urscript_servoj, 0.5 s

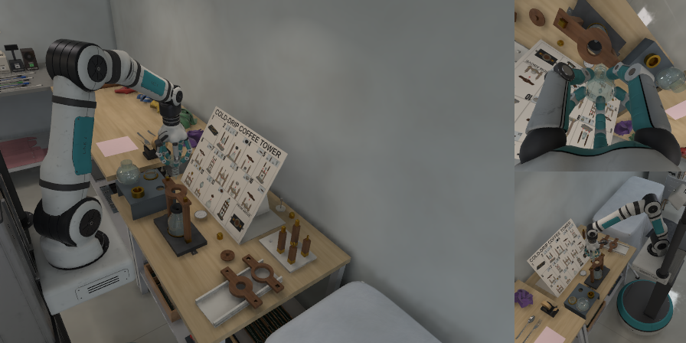R joints -37 15 108 0 57 -39, 454 299 340, 1 1 -100, 25 97 1, 43, tips 0 -28 147, 28 -9 147, 17 24 146, -17 25 147, -28 -9 147. Torso joints 700. Base. Camera 35 -762 1012, 51 67 -54, 82 -57 6
servoj([-0.6452, 0.2608, 1.8808, 0.0061, 0.9865, -0.6764])
rq_move(186)
set_thumb([0.000, -0.028, 0.147])
set_index([0.028, -0.009, 0.147])
set_middle([0.017, 0.024, 0.146])
set_ring([-0.017, 0.025, 0.147])
set_little([-0.028, -0.009, 0.147])
set_torso([0.700])
set_base([0.000, 0.000, 0.0000])

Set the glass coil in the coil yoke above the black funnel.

servoj([-0.6152, 0.2095, 1.9924, 0.0026, 0.9326, -0.7076])
rq_move(210)
set_thumb([0.000, -0.011, 0.139])
set_index([0.003, -0.001, 0.134])
set_middle([0.004, 0.006, 0.135])
set_ring([-0.003, 0.002, 0.135])
set_little([-0.005, -0.001, 0.135])
